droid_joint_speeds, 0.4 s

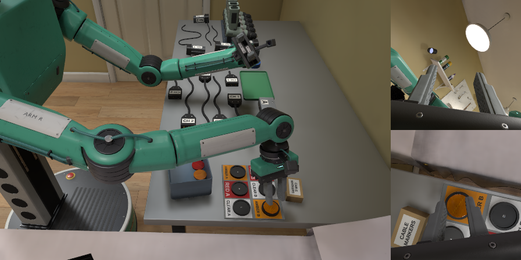R joints 78 14 -77 41 -125 88 91, 834 -244 63, 15 -31 -94, -90 -44 0, 27. L joints 51 3 0 54 -52 89 -20, 740 118 313, -10 -81 58, -55 53 65, 52. Torso joints 574. Camera 670 -718 711, -7 74 -67, 100 10 0

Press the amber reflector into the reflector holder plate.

[0.16, 0.04, 0.10, 0.17, 0.01, 0.27, 0.02, 0.27, 0.00, 0.00, 0.00, -0.01, 0.00, 0.00, 0.00, 0.53, 0.001]
